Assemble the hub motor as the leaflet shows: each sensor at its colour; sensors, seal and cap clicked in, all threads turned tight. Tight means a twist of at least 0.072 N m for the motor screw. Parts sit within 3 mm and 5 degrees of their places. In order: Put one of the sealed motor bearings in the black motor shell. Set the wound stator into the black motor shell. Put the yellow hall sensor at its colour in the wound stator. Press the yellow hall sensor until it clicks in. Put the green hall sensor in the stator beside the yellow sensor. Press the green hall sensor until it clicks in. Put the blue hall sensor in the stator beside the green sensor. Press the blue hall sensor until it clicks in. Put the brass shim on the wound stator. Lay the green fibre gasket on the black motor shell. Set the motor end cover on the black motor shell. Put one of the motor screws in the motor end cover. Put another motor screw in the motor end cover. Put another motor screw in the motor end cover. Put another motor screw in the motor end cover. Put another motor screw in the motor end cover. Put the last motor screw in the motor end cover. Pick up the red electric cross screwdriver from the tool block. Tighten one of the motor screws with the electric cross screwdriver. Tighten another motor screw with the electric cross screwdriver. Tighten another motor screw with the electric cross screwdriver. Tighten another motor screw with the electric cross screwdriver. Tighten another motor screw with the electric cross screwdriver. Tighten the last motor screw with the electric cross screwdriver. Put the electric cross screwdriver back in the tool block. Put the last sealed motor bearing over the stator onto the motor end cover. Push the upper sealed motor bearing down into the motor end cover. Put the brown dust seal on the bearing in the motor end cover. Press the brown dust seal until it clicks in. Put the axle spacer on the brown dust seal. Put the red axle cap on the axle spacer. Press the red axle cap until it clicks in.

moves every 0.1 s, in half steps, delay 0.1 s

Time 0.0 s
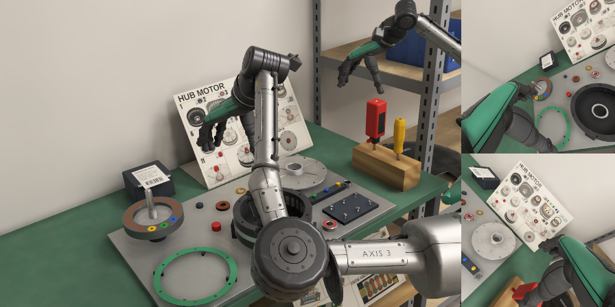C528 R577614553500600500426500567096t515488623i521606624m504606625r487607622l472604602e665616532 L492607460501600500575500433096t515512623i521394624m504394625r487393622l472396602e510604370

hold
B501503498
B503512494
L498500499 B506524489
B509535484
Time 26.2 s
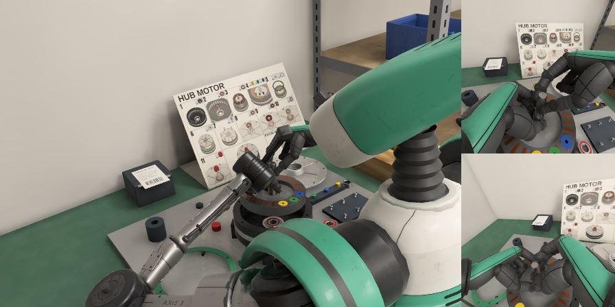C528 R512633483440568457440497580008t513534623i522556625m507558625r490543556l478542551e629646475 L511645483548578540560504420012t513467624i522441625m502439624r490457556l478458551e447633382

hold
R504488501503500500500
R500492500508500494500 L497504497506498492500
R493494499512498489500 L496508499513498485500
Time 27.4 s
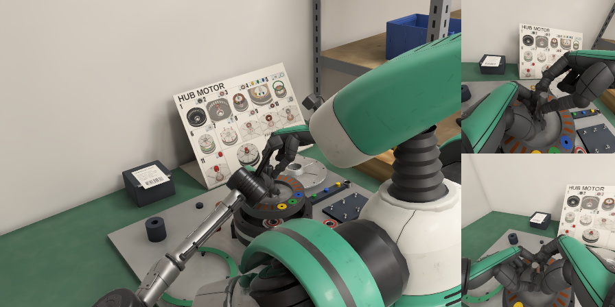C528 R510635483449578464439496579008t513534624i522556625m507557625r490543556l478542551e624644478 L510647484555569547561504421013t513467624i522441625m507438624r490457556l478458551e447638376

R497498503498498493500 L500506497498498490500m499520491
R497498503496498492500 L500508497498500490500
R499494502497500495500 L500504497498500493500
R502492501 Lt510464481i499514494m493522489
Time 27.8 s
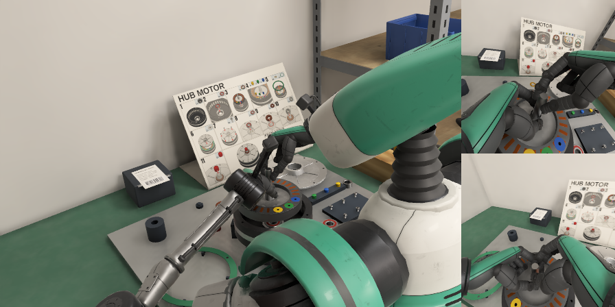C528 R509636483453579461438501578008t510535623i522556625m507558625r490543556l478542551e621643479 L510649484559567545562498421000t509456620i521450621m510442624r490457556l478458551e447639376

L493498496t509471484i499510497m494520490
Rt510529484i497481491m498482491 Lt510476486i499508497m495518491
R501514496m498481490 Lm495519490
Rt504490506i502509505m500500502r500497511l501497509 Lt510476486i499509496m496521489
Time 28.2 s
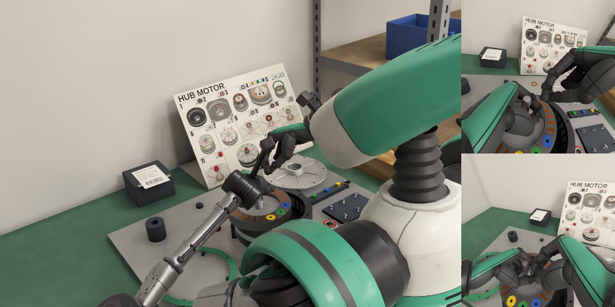C528 R509635483453579462438501579000t512549619i522544620m506554625r490543556l478542551e621643479 L509649484559567546562498422000t510448617i521455620m507442625r490457556l478458551e447639375

Rt503493506i502507505m501496501 Li499508496
Li499508496
R501498498t504509497i499496498m499492496r500500501l500500501 L501498498500500500500t510476485i499509496m498522488
Rt505529486i496485493m498485491r500500497l500500498 Lm498523488
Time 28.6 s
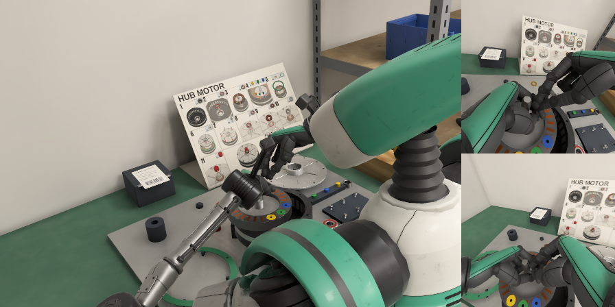C528 R509636483453579461438502579000t514543624i523551625m507552626r490540566l479539559e621643479 L509649484559567545562498422000t511446618i521458620m506442625r490457556l478458551e447639375

Rt507541474i494479489m497479486l501500497
Rt507538476r500500497 Lt509477484
Rt507536476m497480487r500500497l501501497
Rt507532477i495483490m497482488l500500498 Lt509478485i499506497m497521488
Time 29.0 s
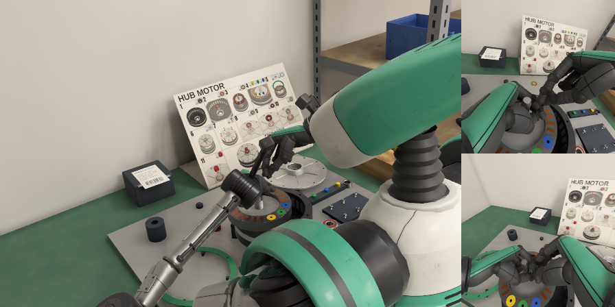C528 R509636483453579461438502579000t515549622i524548624m507552625r490540562l479539556e621643479 L509649484559567545562498422000t511446618i521458620m507442626r490457556l478458551e447639375

R498498499t505518487i498493495m498491493r499500500l501500500 L503498497t507492493i501497501m498512493r500501502l501501502
Rt502492499i501510501m499508500r500500502l500500502 L501498496t505516503i504482505m498496499r500502506
R499498502t501475502i503519503m499519502l500500502 Lt504532505i506474506m498486501r500503507l501502507
Rt501474503m500519503r500500502l500500502 L500498497t504531506i505473506m500485502r500501507
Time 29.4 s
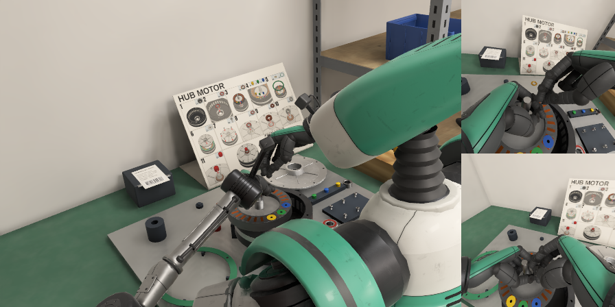C528 R509636483453579461438502579001t516542621i525557625m505559625r490540563l479539557e620643479 L509649484559567545562498422002t513458619i523444624m506438625r490460561l479459554e447639375

R499500502i501513501m500512501r500500502l500500502 L498498499i502484502
R499500502t500493501i499506500r500500502 Li500495500m500497500r500500502l500501502
R497500500i498502499m501500500r500500502l500500502 L498498499t500501501m500500499r500500502
R496500499m501499500 L497498497i499500500
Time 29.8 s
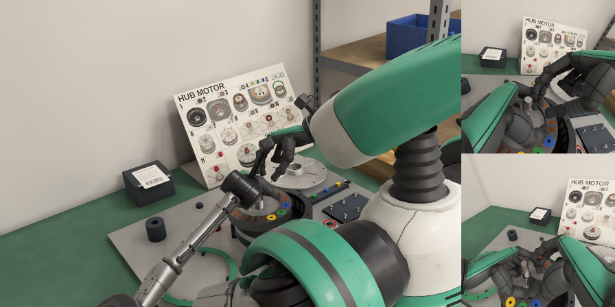C528 R509636484453579461438502579032t516523623i525570626m505571626r490540565l479539559e620643479 L508649483559567545562498422035t515479623i525429626m506428627r490460565l479461559e447639375

R490502500499498504500t499501501 L489500494497498503500l500500501
R484506497496496507500 L482502490496496507500
R484508494491492511500 L482504490494492511500m500501500
R487510494490490512500t500501500i499499499m500499499 L484504492491490514500t500499501i499500499m500501499
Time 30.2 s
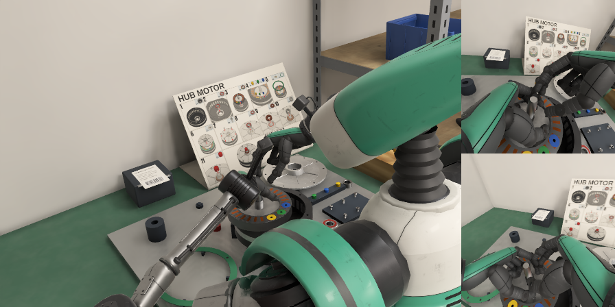C528 R505638483450575456435501576031t515524624i524569626m506570626r490540566l479539560e619645478 L505650481553571545566499425034t515478624i524429626m506428626r490460566l479461560e446638374

R490510497490490515500i499499500 L488504493491490514500
R491512495491490514500 L488504493491492514500
R491512492492492509500 L489510494492494509500
R490512490495496506500 L493514496495496506500
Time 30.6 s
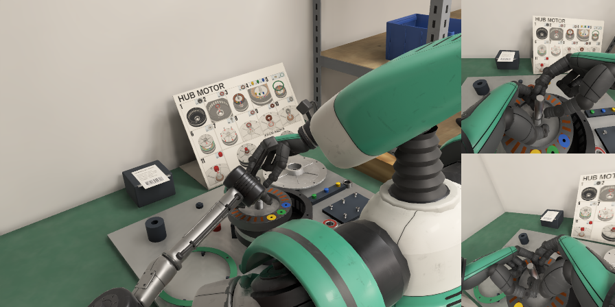C528 R504640482447568449430500572029t515524624i524569626m506569625r490540566l479539560e620649476 L502651480545578544570500428033t515477625i524429625m506429625r490460566l479461560e446636376

L497510497
R498502496 L498502499
hold
hold
hold
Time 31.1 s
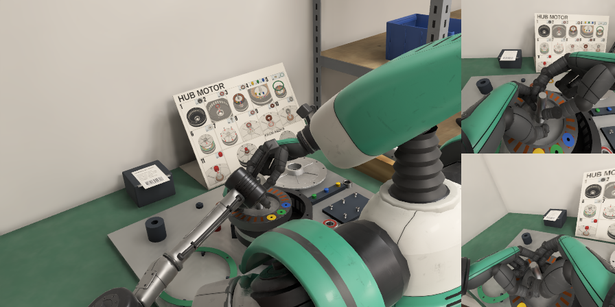C528 R503641480447567448430500571029t515524624i524568626m506569625r490540566l479539560e620650475 L501652480544579544570500429033t515477625i524429625m506429625r490460566l479461560e446637376

hold
hold
R498498499 L498500499
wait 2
Ri500498500 Lt500499500i500499500
R502500501t500504500i500494500m500495500 L500500500t500495500i500504500m500505500
R503502503i500494499 Lt500495500
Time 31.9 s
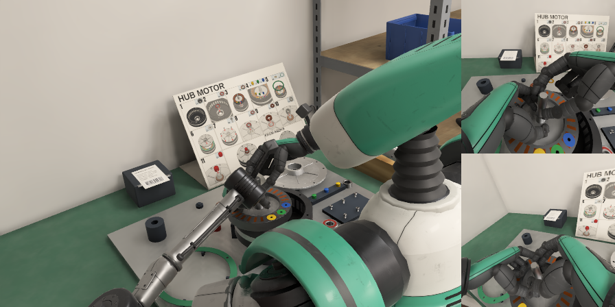C528 R502641480447567448430500571027t515525624i524566626m506568625r490540566l479539560e620650475 L501652480544579544570500429031t515476625i524429625m506430625r490460566l479461560e446637375

R502502501498498499500t500504500i500493499m500495500 L500502500t500495500m500505500
R500500500t500504500i500494500m500495500 Lt500495500i500504500m500505500
R500498500500500500500t500504500m501495500 L500500500t500495500i500504500m500505500
Rt500504500i500496500m501495500 Lt500496500i500504500m500505500
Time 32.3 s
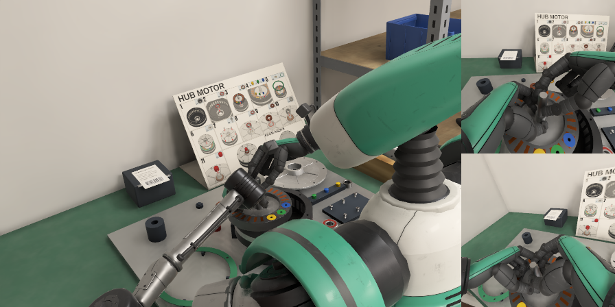C528 R503641481447567448430500571014t515531624i524559626m506560625r490540566l479539560e620650475 L501653480544579544570501429018t515469625i524436625m506436626r490460566l479461560e446637375

Rt500504500i500496500m500495500 Lt500500499i500504500m501500500
Rt499500500i500498500m500499500 Lt500498499i500499500m500501499
Rt501516495i498491497m499493496r500500499l500500499 Lt501482495i499507498m500508497r500500498l500500499
Rt503532486i496484492m499486492r500500497l501500497 Lt504467487i498514495m499516493r500500497l501500497
Rt506542478i495478489m498480489 Lt506458477i497521491m499522489
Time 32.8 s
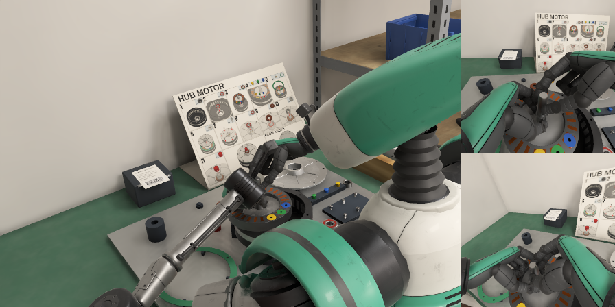C528 R503641481447567448430500571010t515532624i524557626m506558625r490540565l478539559e620650475 L501653480544579544570500429015t515467624i524437625m507437625r490460565l478461559e446637375

Rt506540478r500500497l501501497 Lt504465483i497517493m499519491r500500497l501499497
Rt506540478i496478489r500500497l501500497 L502498501500498500500t503471487i497514495m498516493r500500497l501500497
Ri494479490m496481490l501500498 Lt503467484i497516494m496518491r500500497l500500498
Rt504540478r500500497l500500498 L502498501500500500500t505463481i497518493m497520490r500500497l500500498
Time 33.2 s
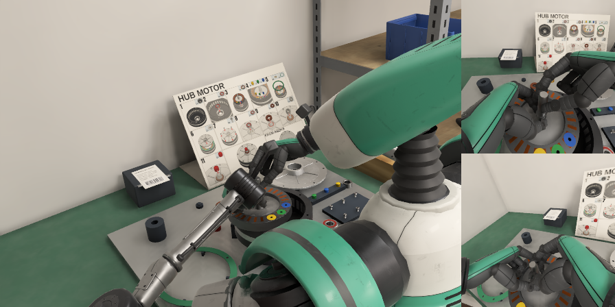C528 R503641481447567448430500571008t516534624i523557625m509557624r490540561l479539555e620650475 L501653480543579544571500429014t515466624i523437625m508437625r490460561l479461555e446637376

Lt505464482r500500497l500500498
Rr500501497l500500498 Lt504471487i498514495m497516493l500499498
R502496501 L502496501t504467484i498516494m496518492r500499498l500499498
R502494501l500501498 L502494501t505463481i498518493m496520490
